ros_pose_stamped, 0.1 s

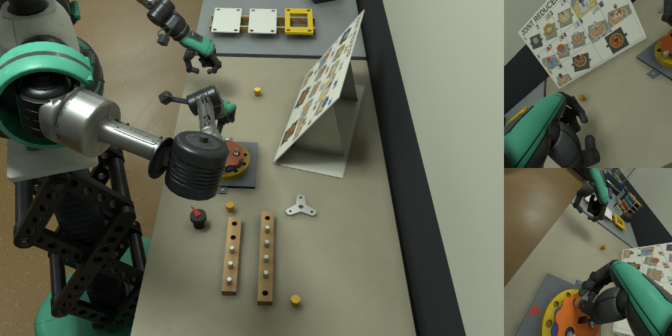R 362 -4 103, 1 2 -100, 50 87 2, 2, tips 15 39 124, 24 56 126, 6 55 125, -10 42 56, -22 41 51. L 396 258 99, 1 0 -100, -94 34 -1, 11, tips 17 -28 106, 17 -66 108, 6 -44 74, -10 -40 66, -21 -39 59. Base. Camera 141 -1041 1051, 21 67 -72, 95 -30 0
right_pose: {position: {x: 0.3624, y: -0.0040, z: 0.1028}, orientation: {x: 0.259, y: 0.966, z: 0.011, w: 0.001}}
right_gripper: {position: 0.0020}
right_thumb: {thumb_x: 0.0146, thumb_y: 0.0385, thumb_z: 0.1240}
right_index: {index_x: 0.0245, index_y: 0.0560, index_z: 0.1256}
right_middle: {middle_x: 0.0056, middle_y: 0.0550, middle_z: 0.1247}
right_ring: {ring_x: -0.0100, ring_y: 0.0421, ring_z: 0.0562}
right_little: {little_x: -0.0216, little_y: 0.0414, little_z: 0.0507}
left_pose: {position: {x: 0.3959, y: 0.2582, z: 0.0992}, orientation: {x: -0.576, y: 0.818, z: -0.003, w: 0.001}}
left_gripper: {position: 0.0111}
left_thumb: {thumb_x: 0.0171, thumb_y: -0.0284, thumb_z: 0.1061}
left_index: {index_x: 0.0175, index_y: -0.0655, index_z: 0.1077}
left_middle: {middle_x: 0.0061, middle_y: -0.0435, middle_z: 0.0741}
left_ring: {ring_x: -0.0099, ring_y: -0.0403, ring_z: 0.0658}
left_little: {little_x: -0.0209, little_y: -0.0395, little_z: 0.0592}
base: {forward: 0.0000, left: 0.0000, turn_left: 0.000}

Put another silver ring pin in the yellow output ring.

right_pose: {position: {x: 0.3647, y: 0.0197, z: 0.0805}, orientation: {x: 0.260, y: 0.966, z: 0.013, w: 0.002}}
right_gripper: {position: 0.0000}
right_thumb: {thumb_x: 0.0160, thumb_y: 0.0473, thumb_z: 0.1210}
right_index: {index_x: 0.0228, index_y: 0.0500, index_z: 0.1226}
right_middle: {middle_x: 0.0056, middle_y: 0.0518, middle_z: 0.1234}
right_ring: {ring_x: -0.0105, ring_y: 0.0416, ring_z: 0.0568}
right_little: {little_x: -0.0213, little_y: 0.0414, little_z: 0.0507}
left_pose: {position: {x: 0.3959, y: 0.2580, z: 0.0996}, orientation: {x: -0.576, y: 0.818, z: -0.003, w: 0.001}}
left_thumb: {thumb_x: 0.0180, thumb_y: -0.0283, thumb_z: 0.1063}
left_index: {index_x: 0.0175, index_y: -0.0658, index_z: 0.1075}
left_middle: {middle_x: 0.0061, middle_y: -0.0437, middle_z: 0.0736}
left_ring: {ring_x: -0.0099, ring_y: -0.0403, ring_z: 0.0656}
left_little: {little_x: -0.0211, little_y: -0.0391, little_z: 0.0592}
